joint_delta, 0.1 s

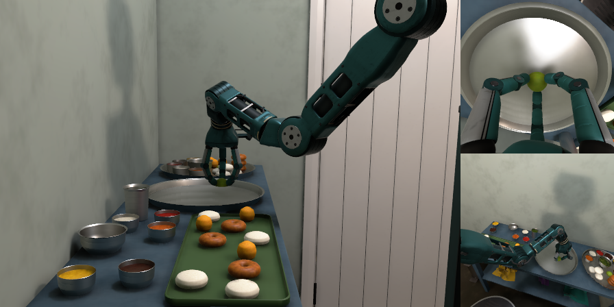R joints 37 36 79 -30 -88 -136, 467 -357 50, 0 1 -100, -4 100 1, 30, tips 0 -24 152, 20 12 153, -20 12 153. Torso joints 602. Base. Camera 343 953 323, 8 -99 -15, -100 -8 1

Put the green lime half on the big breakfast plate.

R506499455495543524485t500505499i493495497m507496497 B500500500
